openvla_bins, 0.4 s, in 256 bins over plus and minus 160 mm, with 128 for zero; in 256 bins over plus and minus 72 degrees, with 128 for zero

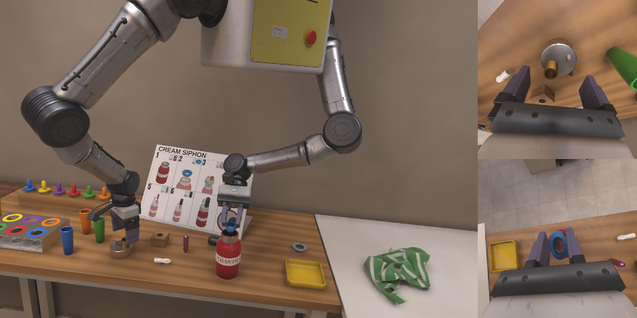R -22 180 892, -11 88 -47, -99 -9 6, 30. L -359 232 982, -7 95 30, -69 -26 67, 86. Base. Camera 606, 7 -95 -29

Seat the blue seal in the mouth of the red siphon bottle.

128 130 128 128 128 128 76 128 131 129 128 128 128 233 128 128 128
